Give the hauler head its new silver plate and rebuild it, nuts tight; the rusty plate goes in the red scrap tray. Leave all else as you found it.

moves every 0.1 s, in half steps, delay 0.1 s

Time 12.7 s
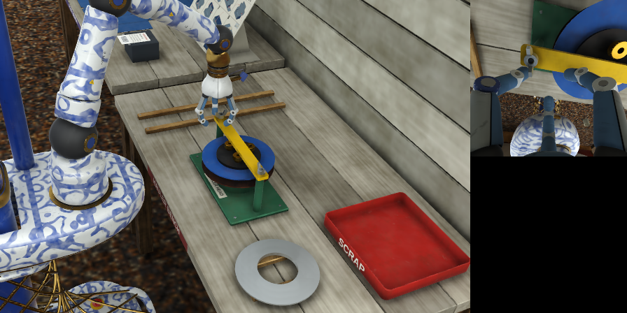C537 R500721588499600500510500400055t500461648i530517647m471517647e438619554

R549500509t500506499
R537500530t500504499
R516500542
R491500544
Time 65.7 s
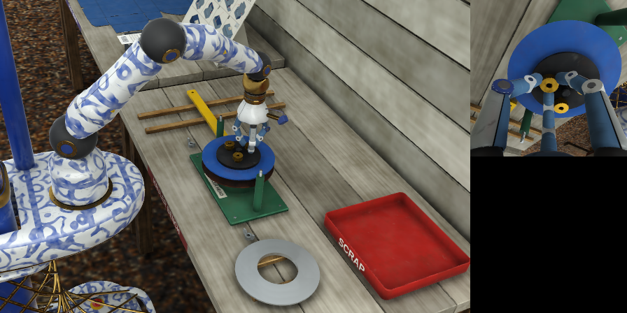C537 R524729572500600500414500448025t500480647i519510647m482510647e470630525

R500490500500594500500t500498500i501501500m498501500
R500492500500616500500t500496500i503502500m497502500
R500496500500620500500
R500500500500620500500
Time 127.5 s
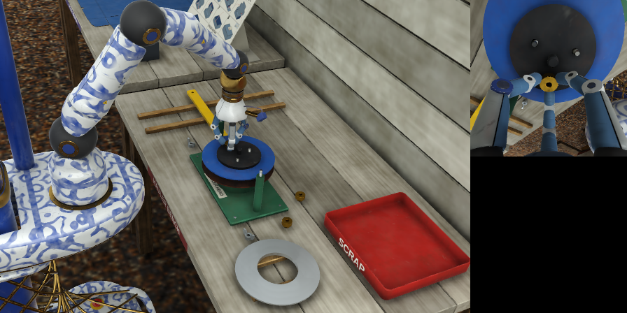C537 R509730573499600500419499442025t500479647i519510647m484511646e460623527

R500492500500564500500t500498500i502501500m498501500
R499488502500602500500t500497500i503502500m498501500
R500492500500618500500t500499500m498501500
R500496500500620500500t500499500m498500501
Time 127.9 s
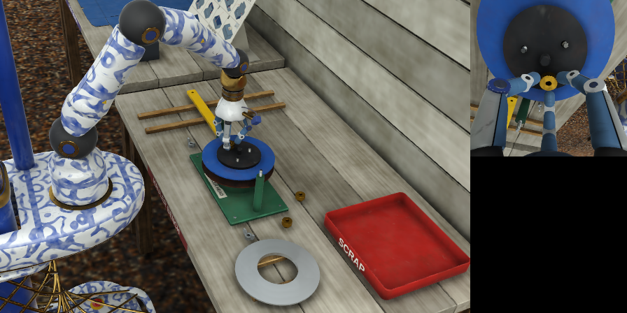C537 R509729573499600500402499480029t500477647i520511647m482512646e458622529

R500498500500620500500
R500500500499620502500m498500500
R501500498499622502500m499500500
R500498500500622500500
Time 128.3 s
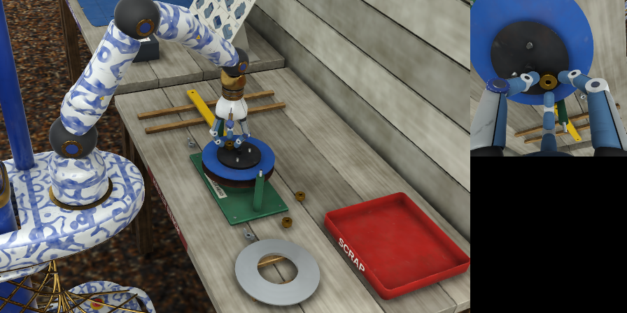C537 R509728573499600500422499562032t500476647i522512647m480512647e455621533

R500498500498622499500
R500500500499620502500
R502500501500620500500
R500500500500620500500
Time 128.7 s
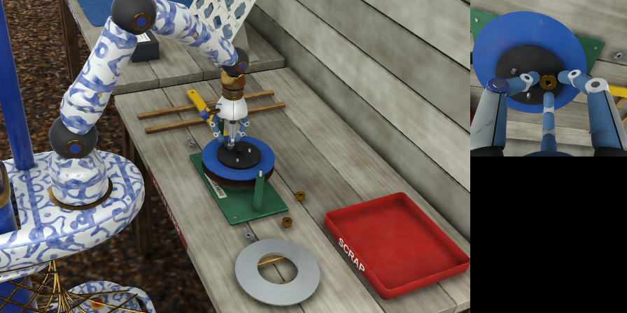C537 R510728573499600500499500600033t500476647i522512647m479513647e453620537

R498500499500620500500
R501500498500620500500
R500500500500620500500
R500498500500620500500
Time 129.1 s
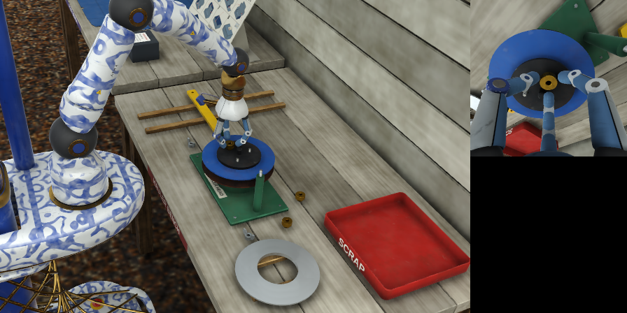C537 R510728573500600500583500555033t500476647i522512647m479513647e450620542

R500500500500620500500
R500500500500620500500
R500500500500620500500
R500498500500620500500
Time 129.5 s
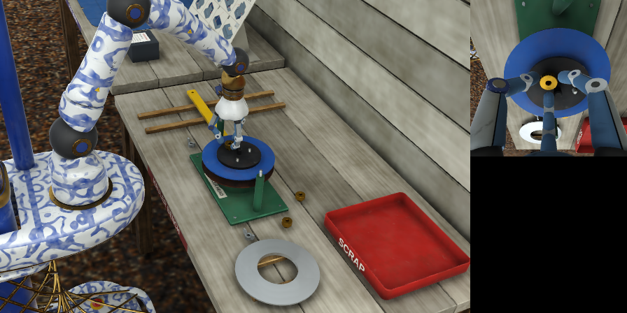C537 R510728573500600500598501481033t500476647i522512647m479513647e449620544

R500500500500620500500
R500500500500620500500
R500500500500622500500
R500498500500622500500
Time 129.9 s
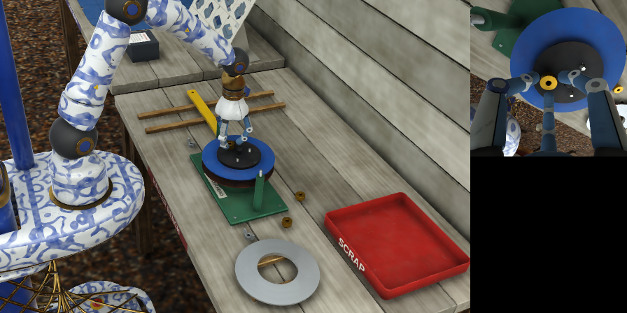C537 R510728573499600500548500412033t500476647i522512647m479513647e447621548

R500500500500620500500
R500500500500620500500
R500500500500620500500e485508533
R500502500500620500500
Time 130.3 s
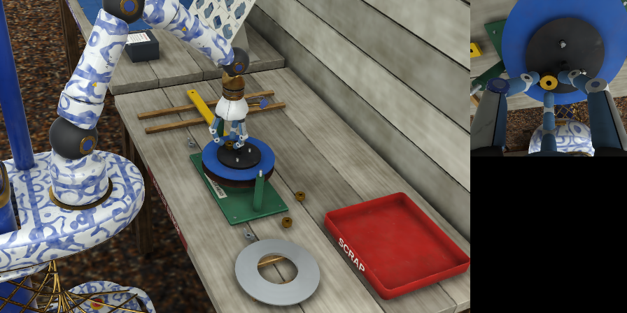C537 R510728573499600500462500407033t500476647i522512647m479513647e445621553

R500508500500620500500
R499512497499602502500e489518543
R500506500499556502500e489514534
R499500502498518499500
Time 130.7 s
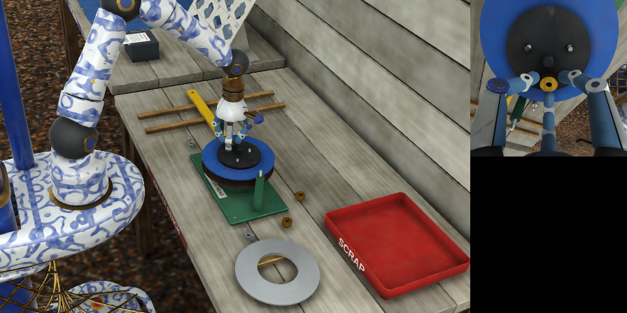C537 R510730573499600500404499471033t500476647i522512647m479513647e441625562

hold
hold
R500500500500498500500t500504500i495497500m504497500
Rt500505500e499504506
